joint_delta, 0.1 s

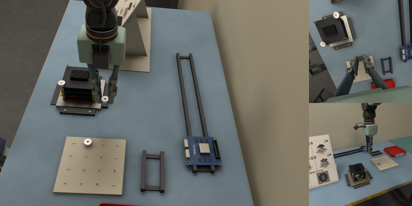R joints 14 18 21 95 -7 68 -82, 507 22 132, 0 0 -100, 100 2 0, 17. Torso joints 225. Base. Camera 585 -500 675, 6 68 -73, 100 1 9

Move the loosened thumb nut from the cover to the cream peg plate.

R483512454477509505694492 B500500500
